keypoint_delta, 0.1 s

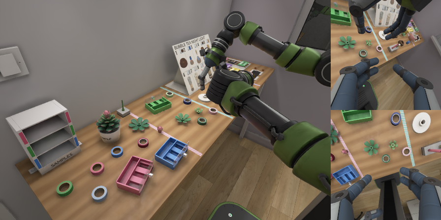R 200 346 683, 0 100 0, 81 0 59, 62, tips 0 -40 145, 12 39 146, -12 39 146. L 254 327 589, 17 66 73, 85 -48 23, 31, tips 0 24 146, 12 -24 147, -12 -24 147. Base. Camera 1354, 2 58 82, 100 -4 0

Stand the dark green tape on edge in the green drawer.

R499532499498499498505499503t500500500i500500500m500500500 L500530500t500500500i500500500m500500500
